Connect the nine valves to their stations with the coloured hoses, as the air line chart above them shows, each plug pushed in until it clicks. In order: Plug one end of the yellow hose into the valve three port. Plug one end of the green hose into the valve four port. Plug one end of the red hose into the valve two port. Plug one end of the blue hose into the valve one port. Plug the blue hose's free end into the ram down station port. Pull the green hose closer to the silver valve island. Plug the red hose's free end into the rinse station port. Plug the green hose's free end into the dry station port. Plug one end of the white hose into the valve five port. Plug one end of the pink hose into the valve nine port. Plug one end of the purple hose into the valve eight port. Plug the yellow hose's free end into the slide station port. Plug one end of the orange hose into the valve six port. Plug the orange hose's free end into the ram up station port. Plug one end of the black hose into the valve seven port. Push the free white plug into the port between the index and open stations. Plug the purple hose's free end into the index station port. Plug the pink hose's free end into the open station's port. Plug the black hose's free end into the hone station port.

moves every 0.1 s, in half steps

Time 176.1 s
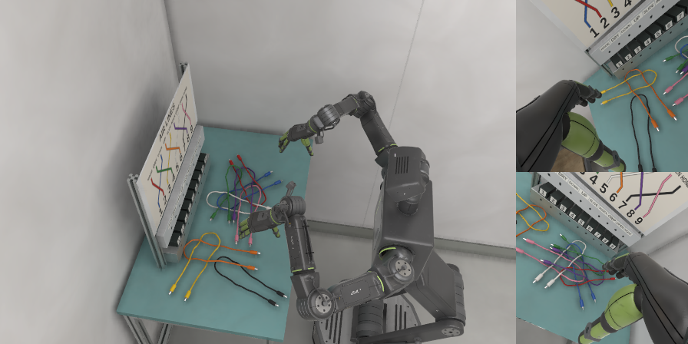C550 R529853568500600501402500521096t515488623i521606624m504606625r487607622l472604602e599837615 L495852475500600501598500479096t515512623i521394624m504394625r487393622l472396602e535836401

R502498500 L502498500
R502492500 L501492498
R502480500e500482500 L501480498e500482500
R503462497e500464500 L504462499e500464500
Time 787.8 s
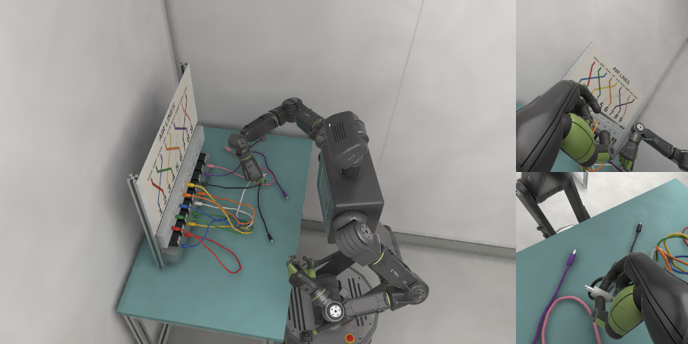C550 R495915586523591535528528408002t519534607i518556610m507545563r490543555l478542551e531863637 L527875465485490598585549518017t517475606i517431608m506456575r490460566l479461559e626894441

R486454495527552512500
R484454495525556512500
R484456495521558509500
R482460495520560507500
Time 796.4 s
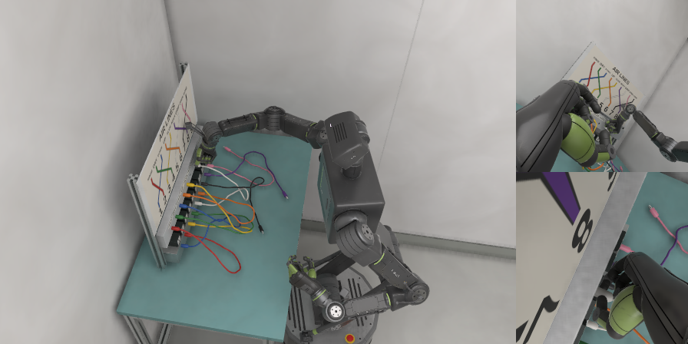C550 R426897586455575451513560579001t516535606i518558610m507545563r490543555l478542551e510862623 L528875465485490598585549518017t517475606i517431608m506456575r490460566l479461559e626894441

R482486503469500508500
R482490503465500510500
R482492501463500510500
R480492501463500510500
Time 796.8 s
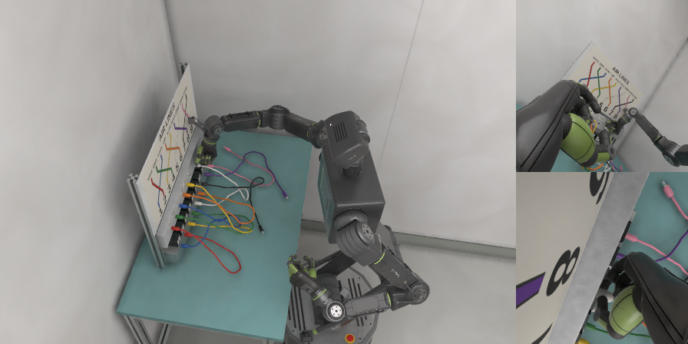C550 R426896586452559435511578562001t515535606i518558610m507545563r490543555l478542551e515865626 L528875465485490598585549518017t517475606i517431608m506456575r490460566l479461559e626894441

R478488503475500508500
R478484503490500505500
R476482500504500502500
R478480501516500501500
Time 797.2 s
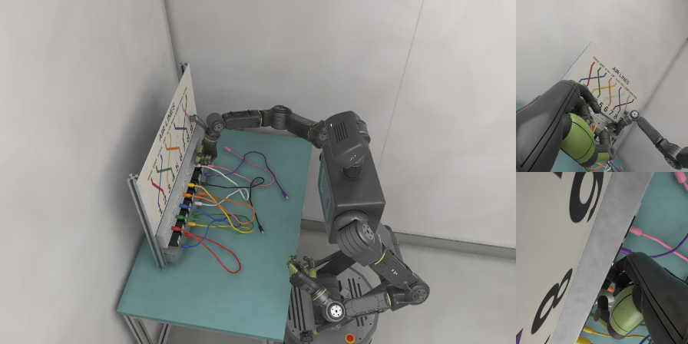C550 R426896586452553430511583555001t514536606i518558610m507545563r490543555l478542551e516866627 L528875465485490598585549518017t517475606i517431608m506456575r490460566l479461559e626894441

R486486499518500503500
R494492500514502505500
R500498498510504507500
R504502498506506506500
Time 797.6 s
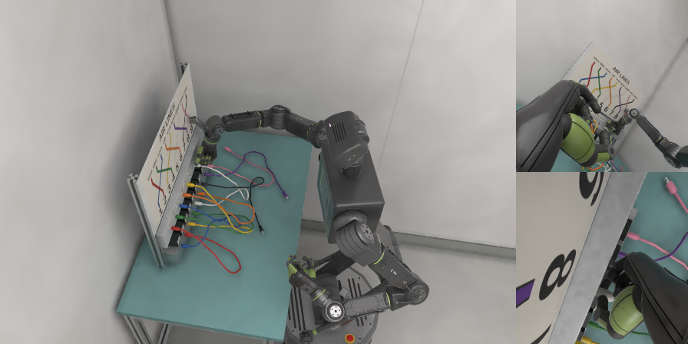C550 R426896586450559437510577563001t516536606i518558610m507545563r490543555l478542551e516865627 L527875465485490598585549518017t517475606i517431608m506456575r490460566l479461559e626894441

R504502498502504504500
R504502498500502502500
hold
hold
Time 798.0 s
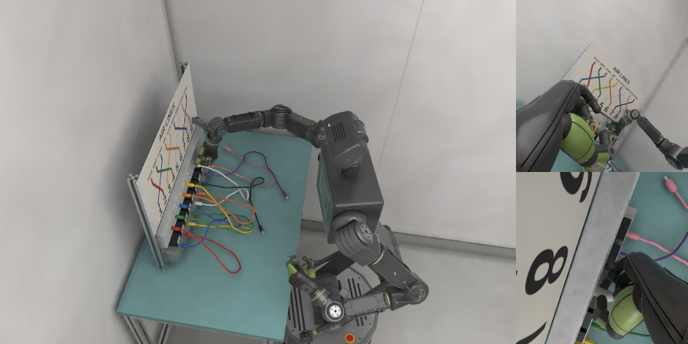C550 R426897586447558438509577563001t517535606i518558610m507545563r490543555l478542551e517866628 L527875465485490598586549518017t517475606i517431608m506456575r490460566l479461559e626894442

Rt503519488i506475483
Rt501507497i502490496
Rt500499500i500501500
Rt500497499i499504499
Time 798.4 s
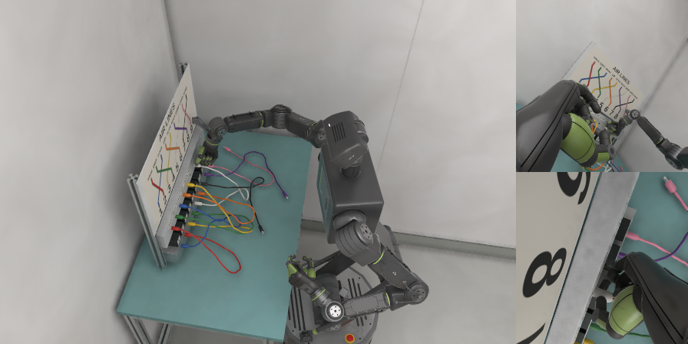C550 R426897586447558438510577563003t517534607i518559611m507545563r490543555l478542551e518866628 L527875465485490598586549518017t517475606i517431608m506456575r490460566l479461559e626894442

Rt500495500i499505499
Rt499488500i498513498m500499505r500498504l500498504
Rt500487500i499510498m500499506l500499503
Rt500495500i499506499m500500506r500498507l501498506
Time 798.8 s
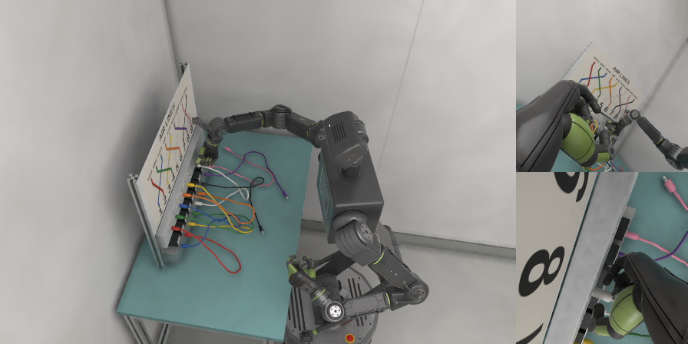C550 R427897586447558438510577563019t516523606i517569608m507544567r490541559l478540554e518866628 L527875465485490598586549518017t517475606i517431608m506456575r490460566l479461559e626894442

Rt501501500i500500499m500500506r500500504l501500503
Rt500504500m500500505r500500503l500500503
Rm500500504r500500502l500500502
Rt500501500r500500502
R502496500r500500502
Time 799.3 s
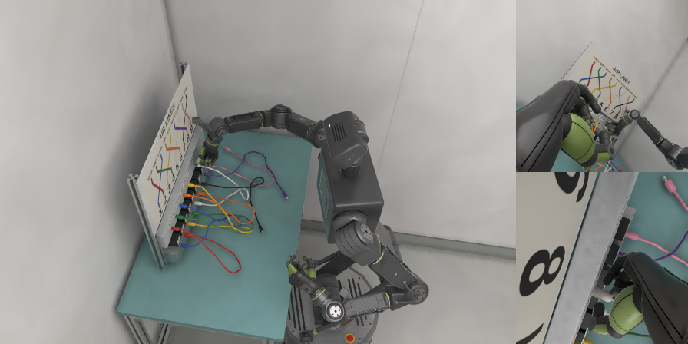C550 R427897586447558438510577563017t517525606i517570608m507544574r490541564l478540558e518866628 L527875465485490598586549518017t517475606i517431608m506456575r490460566l479461559e626894442

R506492504494496500500r500500502l500500501
R509488511488490499500
R515486515480484499500r500499501
R519484515476480500500
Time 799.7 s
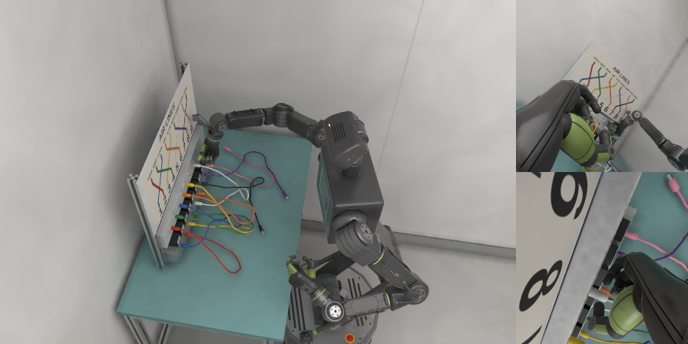C550 R429895587452553430506582557017t517525606i517570608m507544574r490541566l478540559e521865630 L527875465485490598586549518017t517475606i517431608m506456575r490460566l479461559e626894441

R529480512472476506500
R540482507467472512500
R548482503465468518500
R552482499464464524500e560492530
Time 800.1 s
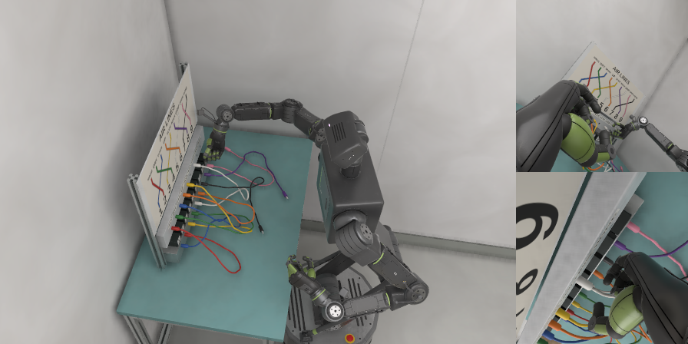C550 R436891589463534414493592539017t517525606i517569608m507544574r490540566l478540559e531865636 L527875465485490598586549518017t517475606i517431608m506456575r490460566l479461559e626894441

R554482498468460528500
R557484494474458530500
R561488490478458533500
R565490486480458537500
